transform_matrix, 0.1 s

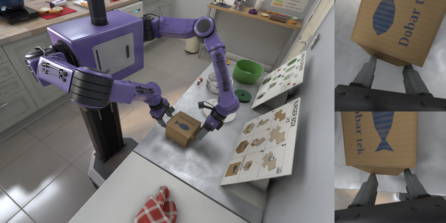R 360 86 56, 25 33 -91, 21 -94 -28, 55. L 538 132 57, -24 -33 -92, -21 94 -28, 56. Base. Camera 716 -426 747, -40 58 -71, 77 63 8
right matrix: 0.944 0.215 0.251 0.360 0.125 -0.936 0.329 0.086 0.306 -0.279 -0.910 0.056; gripper: 0.055
left matrix: -0.948 -0.212 -0.235 0.538 -0.129 0.936 -0.326 0.132 0.290 -0.279 -0.916 0.057; gripper: 0.056
base: 0.000 0.000 0.000

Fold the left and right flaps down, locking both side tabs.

right matrix: 0.967 0.059 0.248 0.364 -0.020 -0.953 0.302 0.089 0.254 -0.297 -0.920 0.052
left matrix: -0.971 -0.056 -0.232 0.536 0.019 0.951 -0.310 0.129 0.238 -0.305 -0.922 0.052
